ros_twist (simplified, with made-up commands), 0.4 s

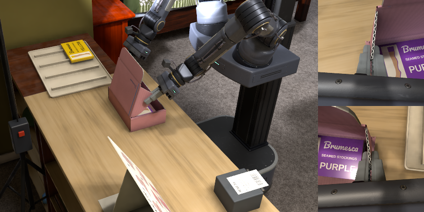R 548 -69 860, 61 4 -79, 14 -99 6, 2. L 561 160 851, 78 -18 -59, -27 -96 -7, 2. Base. Camera 1226 1353 1870, -41 -68 -61, -87 49 4

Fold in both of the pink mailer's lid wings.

right_twist: {linear: {x: -0.035, y: 0.023, z: -0.038}, angular: {x: 0.15, y: -0.50, z: -0.44}}
right_gripper: {position: 0.003}
left_twist: {linear: {x: -0.034, y: -0.018, z: -0.037}, angular: {x: -0.22, y: -0.46, z: 0.44}}
left_gripper: {position: 0.003}
cmd_vel: {linear: {x: 0.000, y: 0.000}, angular: {z: 0.000}}
